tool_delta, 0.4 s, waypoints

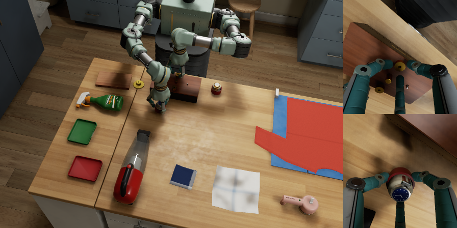R -7 1406 1084, 0 100 0, 98 0 -21, 47, tips 0 -32 146, 28 17 146, -26 16 146. L 82 1345 1265, 0 100 0, 58 0 81, 32, tips 0 24 146, 21 -12 146, -21 -12 146. Base. Camera 1439, 3 80 59, 100 -3 0

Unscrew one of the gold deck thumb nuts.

R500500500500500500485t500529487i464479477m535481479 L501500514500500500501t500500500i500500500m500500500 B500500500
